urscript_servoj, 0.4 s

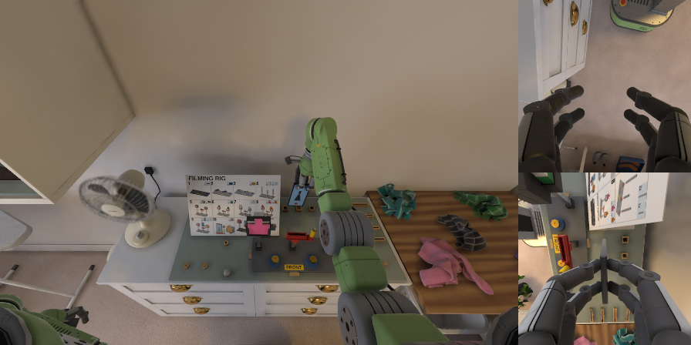R joints -1 32 45 35 127 145 125, 640 -169 306, 1 8 -100, 100 0 0, 2, tips 18 -9 146, 18 9 146, -18 9 146, -18 -9 146. L joints 73 6 2 107 115 154 52, 192 550 139, 0 0 -100, -99 -16 0, 59, tips 18 38 146, 18 -37 147, -18 -37 147, -18 37 147. Torso joints 838. Base. Camera 115 2 889, 72 0 -70, 0 -100 0
servoj([-0.0102, 0.5507, 0.7869, 0.6169, 2.2204, 2.5350, 2.1782]) # right
rq_move(252) # right
set_thumb([0.018, -0.009, 0.146]) # right
set_index([0.018, 0.009, 0.146]) # right
set_middle([-0.018, 0.009, 0.146]) # right
set_ring([-0.018, -0.009, 0.146]) # right
servoj([1.2698, 0.1071, 0.0304, 1.8676, 2.0119, 2.6840, 0.9046]) # left
rq_move(137) # left
set_thumb([0.018, 0.038, 0.146]) # left
set_index([0.018, -0.037, 0.147]) # left
set_middle([-0.018, -0.037, 0.147]) # left
set_ring([-0.018, 0.037, 0.147]) # left
set_torso([0.838])
set_base([0.000, 0.000, 0.0000])

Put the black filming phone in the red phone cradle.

servoj([-0.0103, 0.5973, 0.7315, 0.6046, 2.2436, 2.5043, 2.2005]) # right
rq_move(255) # right
set_thumb([0.018, 0.012, 0.134]) # right
set_index([0.018, -0.022, 0.127]) # right
set_middle([-0.018, -0.022, 0.128]) # right
set_ring([-0.018, 0.021, 0.128]) # right
servoj([1.2493, 0.1166, 0.0245, 1.8583, 2.0131, 2.6753, 0.9290]) # left
set_middle([-0.018, -0.038, 0.147]) # left
set_ring([-0.018, 0.038, 0.147]) # left
set_base([-0.076, 0.004, 0.0005])
